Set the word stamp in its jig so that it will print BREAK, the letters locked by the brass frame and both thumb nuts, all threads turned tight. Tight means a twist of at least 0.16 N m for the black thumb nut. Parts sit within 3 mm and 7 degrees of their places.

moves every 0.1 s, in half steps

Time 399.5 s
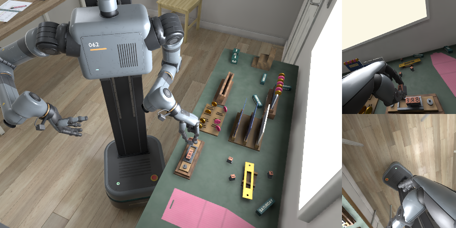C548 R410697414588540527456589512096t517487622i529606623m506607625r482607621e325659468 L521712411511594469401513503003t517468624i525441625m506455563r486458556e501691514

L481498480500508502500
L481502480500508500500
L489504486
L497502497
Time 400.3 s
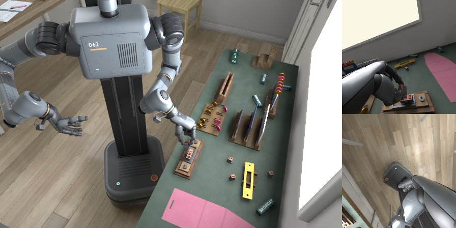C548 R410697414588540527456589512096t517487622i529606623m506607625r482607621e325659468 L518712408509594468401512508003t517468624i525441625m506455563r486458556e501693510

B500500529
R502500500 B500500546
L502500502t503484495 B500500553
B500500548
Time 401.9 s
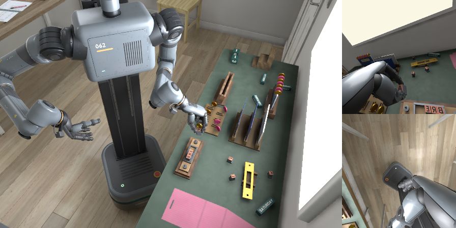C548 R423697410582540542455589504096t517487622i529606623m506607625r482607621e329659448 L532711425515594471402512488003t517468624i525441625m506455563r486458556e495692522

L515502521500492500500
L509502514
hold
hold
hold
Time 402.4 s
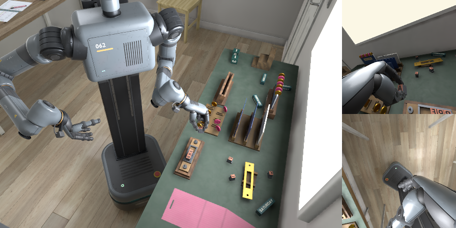C548 R423697410582540542455589504096t517487622i529606623m506607625r482607621e329659448 L534712427516594471402512485003t517468624i525441625m506455563r486458556e495691524

B500500495
B500500480
B500500461
R498500500 L498500498 B500500449
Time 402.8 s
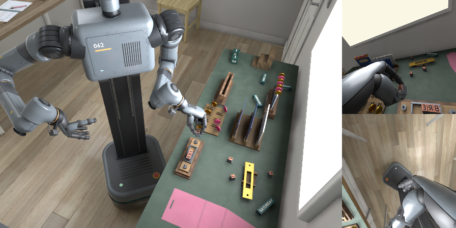C548 R418697411585540536455589507096t517487622i529606623m506607625r482607621e327659454 L529712420514594470401512493003t517468624i525441625m506455563r486458556e497691521

R496500501 B500500449
B500500460
B500500479
L502500502
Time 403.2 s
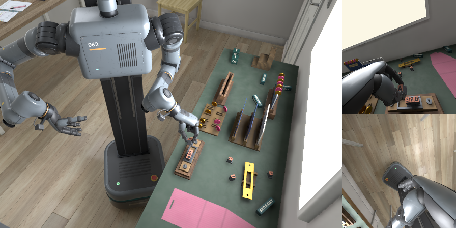C548 R409697414588540526456589512096t517487622i529606623m506607625r482607621e324659469 L522712412511594469401512503003t517468624i525441625m506455563r486458556e501691514

R504500499
hold
hold
hold
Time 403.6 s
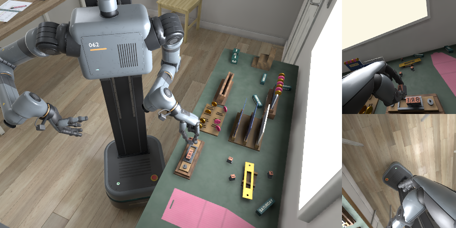C548 R410697414588540527456589512096t517487622i529606623m506607625r482607621e325659468 L522712412511594469401512502003t517468624i525441625m506455563r486458556e501691514

hold
hold
L492498492500504500500
L483496481500506500500
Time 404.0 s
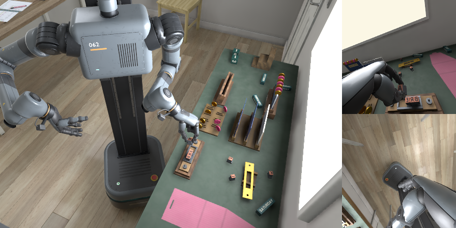C548 R410697414588540527456589512096t517487622i529606623m506607625r482607621e325659468 L521711411510594469401512504003t517468624i525441625m506455563r486458556e501691514

L481500478500506500500
L481504480500508500500t502484495e517508484
L489502488e520504489
Le509500496
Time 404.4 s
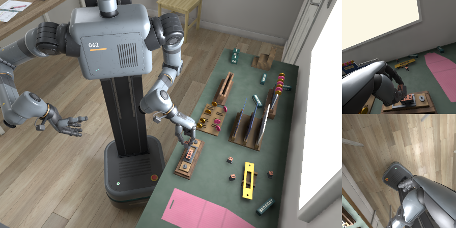C548 R410697414588540527456589512096t517487622i529606623m506607625r482607621e325659468 L518712408510594468401513508003t515468623i525441625m506455563r486458556e503693510

hold
hold
B500500502
B500500512
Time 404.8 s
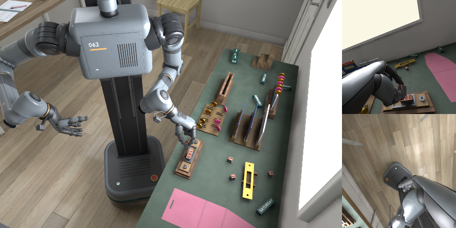C548 R410697414588540527456589512096t517487622i529606623m506607625r482607621e325659468 L518712408509594468401513508003t515468623i525441625m506455563r486458556e503693510

L500500500 B500500529
B500500546
R504500499 L502500502t505484495 B500500553
B500500547
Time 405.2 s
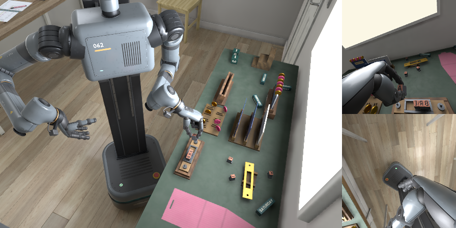C548 R421697410583540539455589505096t517487622i529606623m506607625r482607621e328659454 L528712419514594470401512494003t516468623i525441625m506455563r486458556e500693518

B500500531
B500500512
R496500501 L498500498
hold
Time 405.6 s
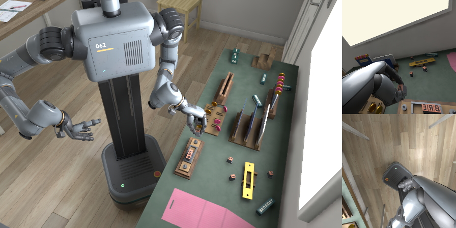C548 R423698410581540542455589504096t517487622i529606623m506607625r482607621e330659447 L530712423515594470401512490003t516468623i525441625m506455563r486458556e497693521

hold
hold
hold
hold
L500500502
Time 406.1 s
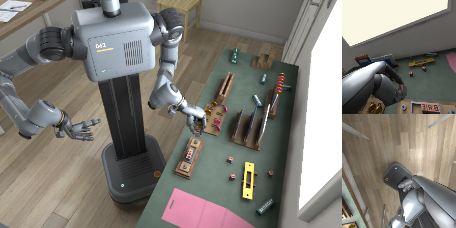C548 R423698410582540542455589504096t517487622i529606623m506607625r482607621e329659448 L530712422515594470401512491003t516468623i525441625m506455563r486458556e498693521

L506498509500496500500
L513496520500494500500
L516498523500494500500
L514504524500492500500
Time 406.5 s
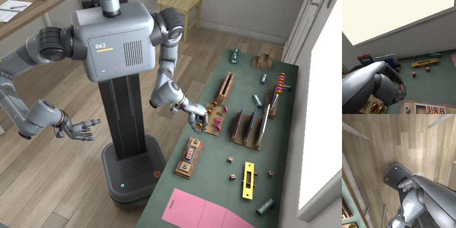C548 R423698409582540542455589504096t517487622i529606623m506607625r482607621e329659448 L533711426516594471402512487003t516468623i525441625m506455563r486458556e497692523

L509502514
hold
L500500500
hold
B500500498
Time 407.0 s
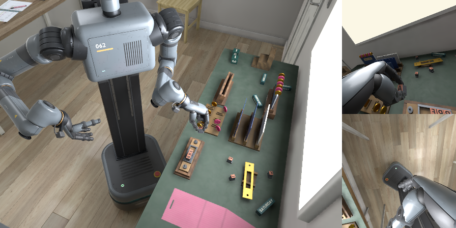C548 R423698409582540542455589504096t517487622i529606623m506607625r482607621e329659448 L534712427516594471402512485003t516468623i525441625m506455563r486458556e496691524

B500500489
B500500471
R498500500 B500500454
L498500498 B500500447
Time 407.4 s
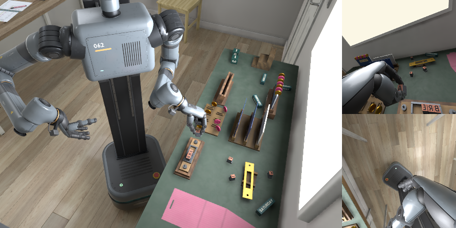C548 R418698411584540536455589507096t517487622i529606623m506607625r482607621e327659456 L529712421514594470401512492003t516468623i525441625m506455563r486458556e499691520

B500500453
B500500469
B500500489
R504500499 L504500501
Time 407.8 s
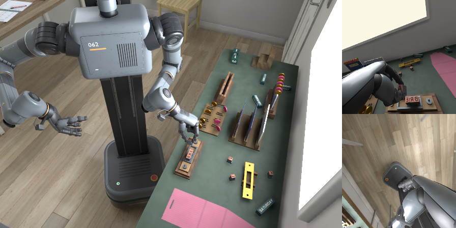C548 R410698414588540527456589512096t517487622i529606623m506607625r482607621e325659469 L522712412511594469401513502003t516468623i525441625m506455563r486458556e503691514

hold
hold
hold
hold
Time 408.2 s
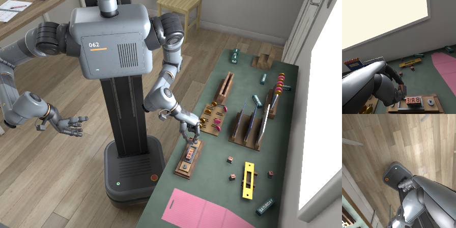C548 R410698414588540527456589512096t517487622i529606623m506607625r482607621e325659468 L522712412511594469401512502003t516468623i525441625m506455563r486458556e502691514

hold
L500500498
L492498492500504500500
L484496483502506500500
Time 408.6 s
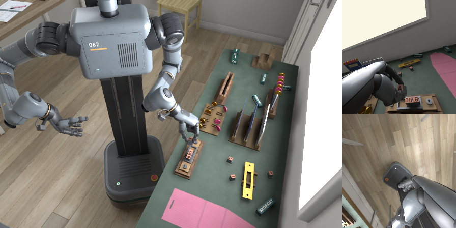C548 R410698414588540527456589511096t517487622i529606623m506607625r482607621e325659468 L521711411511594469401512504003t516468623i525441625m506455563r486458556e502691514

L481500478500508500500
L481502478498508500500
L487502489
hold
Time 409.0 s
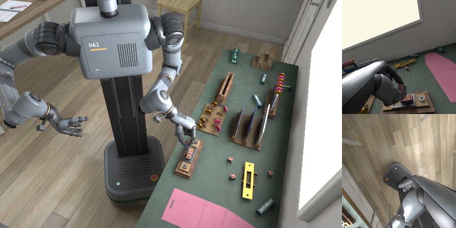C548 R410698414588540527456589512096t517487622i529606623m506607625r482607621e325659468 L518712408509594468401512508003t516468623i525441625m506455563r486458556e502693510

hold
hold
B500500506
Lt506484495 B500500520
B500500538
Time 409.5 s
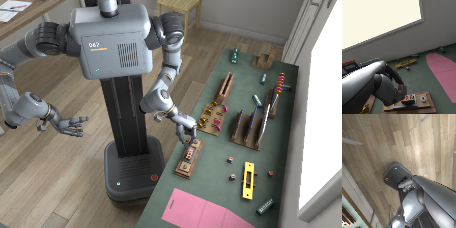C548 R412698413587540529456589511096t517487622i529606623m506607625r482607621e325659465 L519712409510594468401513505003t517468624i525441625m506455563r486458556e502693512

L502500502 B500500551
R504500499 L504502501 B500500552
Lt503484495 B500500541
B500500521
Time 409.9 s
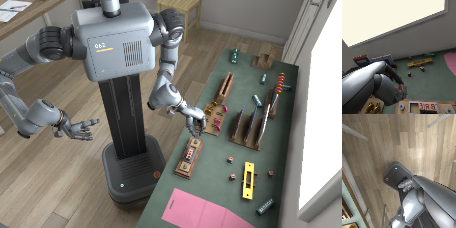C548 R423698410582540542455589504096t517487622i529606623m506607625r482607621e329659448 L530712422515594470401512491004t518468624i525441625m506455563r486458556e497693521

R496500501
L496498499
hold
hold
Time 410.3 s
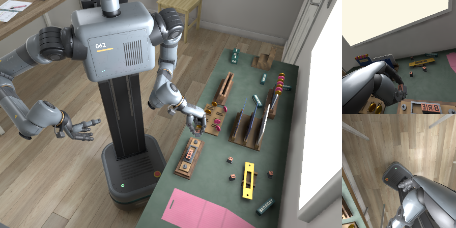C548 R423698409581540542455589504096t517487622i529606623m506607625r482607621e330659448 L530712422515594470401512490004t518468624i525441625m506455563r486458556e497693521

hold
Lt502483495
hold
hold
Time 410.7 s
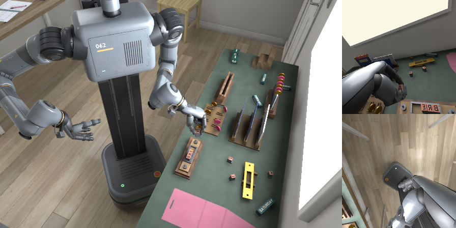C548 R423698409582540542455589504096t517487622i529606623m506607625r482607621e329659448 L530712422515594470401512490003t517468624i525441625m506455563r486458556e497693521

L506498509500496500500
L513496520502494502500
L516498525502494500500
L516504523500494498500
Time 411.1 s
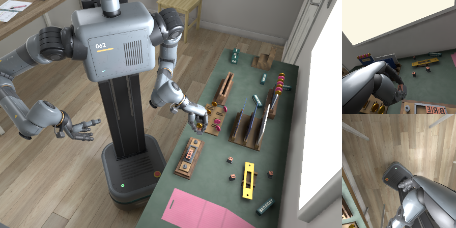C548 R423698409582540542455589504096t517487622i529606623m506607625r482607621e329659448 L533711426516595471402512487003t517468624i525441625m506455563r486458556e496692523

L509502514
L503500505500498500500
L500500500
hold
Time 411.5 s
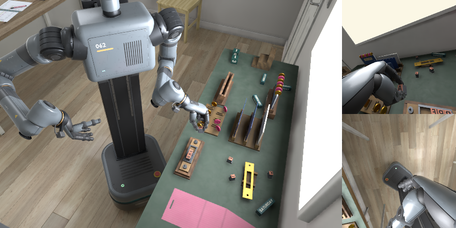C548 R423698409582540542455589504096t517487622i529606623m506607625r482607621e330659448 L534712428517594471402513485003t517468624i525441625m506455563r486458556e496691524

hold
hold
B500500494
B500500480
L500500498 B500500462
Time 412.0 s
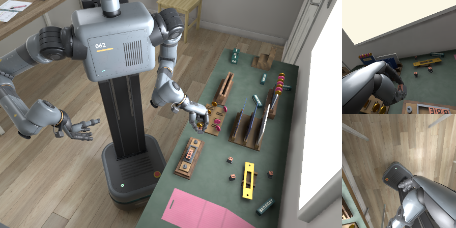C548 R422698410582540540455589505096t517487622i529606623m506607625r482607621e329659450 L533712426516594471402513487003t517468624i525441625m506455563r486458556e497691523

R498500500 B500500450
R496500501 B500500449
B500500460
B500500479
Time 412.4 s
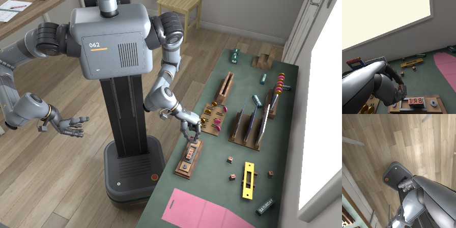C548 R410698414587540528456589511096t517487622i529606623m506607625r482607621e325659467 L523712413512594469401513501003t517468624i525441625m506455563r486458556e501691514

R504500499
L502500502
hold
hold
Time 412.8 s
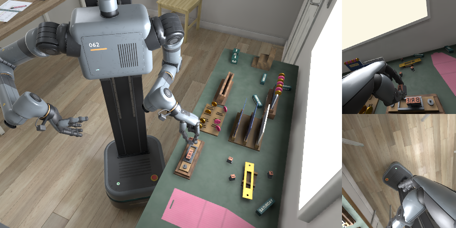C548 R411698414588540527456589512096t517487622i529606623m506607625r482607621e325659468 L522712412511594469401513502003t517468624i525441625m506455563r486458556e502691514

hold
L500500500
hold
hold
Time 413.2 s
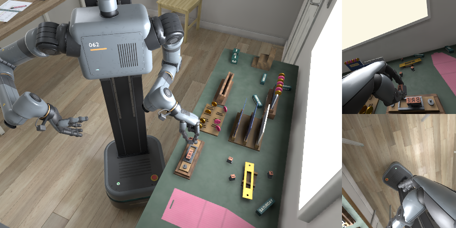C548 R411698414588540528456589511096t517487622i529606623m506607625r482607621e325659467 L522712412511594469401513502003t517468624i525441625m506455563r486458556e502691514

hold
L498500498
L492498492500504500500
L486496483500506502500
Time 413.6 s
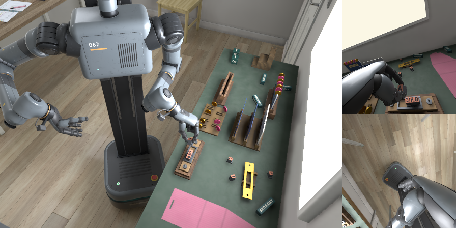C548 R410698414588540528456589511096t517487622i529606623m506607625r482607621e325659467 L521711411511594469401513504003t517468624i525441625m506455563r486458556e502691514

L481500478500508502500
L481502480498508500500
L487502489
hold
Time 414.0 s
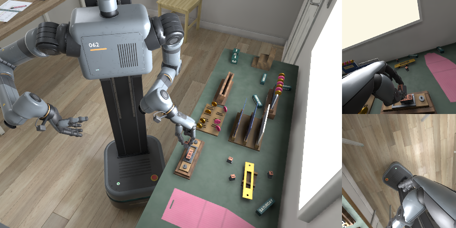C548 R410698414588540527456589511096t517487622i529606623m506607625r482607621e325659467 L518712408509594468401512508003t517468624i525441625m506455563r486458556e501693511

L500500500
hold
B500500502
B500500512
B500500529
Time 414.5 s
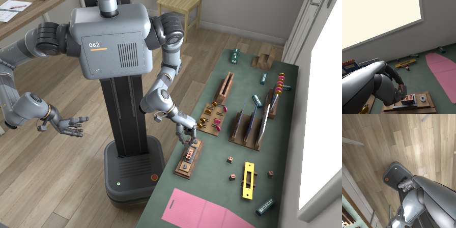C548 R412698413587540529456589511096t517487622i529606623m506607625r482607621e325659466 L519712409510594468401512506003t517468624i525441625m506455563r486458556e501693511

R502500500 L502500502 B500500546
B500500553
B500500548
B500500532
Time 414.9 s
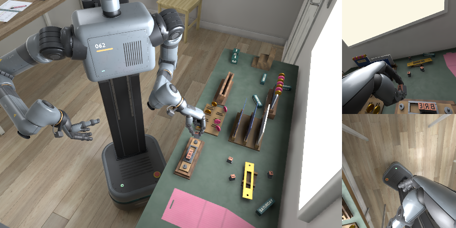C548 R423698409582540542455589504096t517487622i529606623m506607625r482607621e329659450 L530712422514594470401512491003t517468624i525441625m506455563r486458556e497693520

B500500512
R496500501
L498500498
hold
